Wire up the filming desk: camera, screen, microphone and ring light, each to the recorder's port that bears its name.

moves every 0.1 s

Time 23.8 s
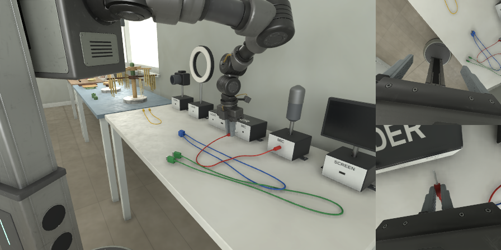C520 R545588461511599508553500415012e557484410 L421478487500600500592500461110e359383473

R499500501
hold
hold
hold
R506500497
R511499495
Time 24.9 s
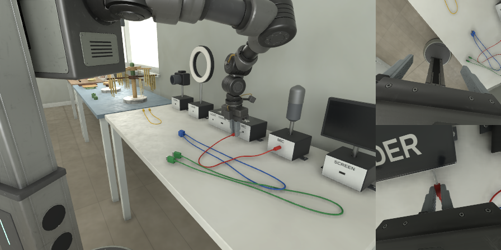C520 R550588461512599507552500415012e557484409 L421478487500600500592500461110e359383473

R509500506
R511499506
R511499507
R511499507
R512500508
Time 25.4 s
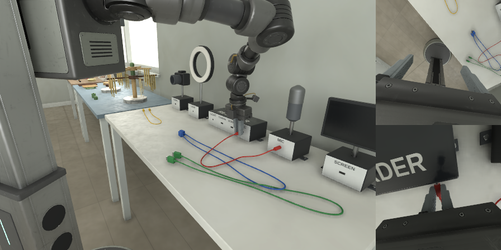C520 R554588464511599507552500415012e557484411 L421478487500600500592500461110e359383473

R514500509
R515500509
R512500507
hold
hold
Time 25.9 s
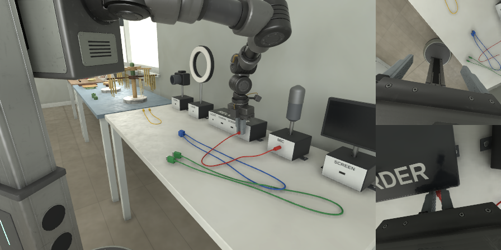C520 R557588466510599506552500415012e556484412 L420478487500600500592500461110e359383473

hold
R504500502
R500500500
R498500499 L502500501
hold
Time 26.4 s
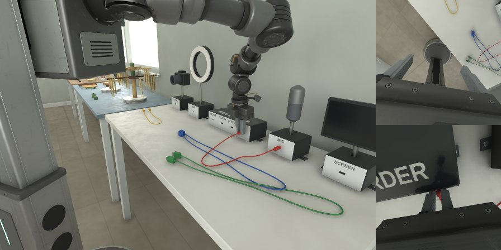C520 R557588466512599507552500415012e557484411 L421478487500600500592500461110e359383473

hold
hold
hold
hold
R499499499500500500514
R499499500
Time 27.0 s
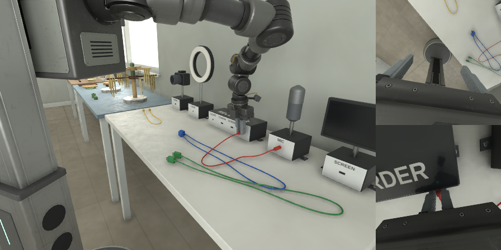C520 R557588466512599507552500414013e557484411 L421478487500600500592500461110e359383473

hold
R499496499
R496486497500499500500e503488496
R489475496500497500500
R475471499500487500500
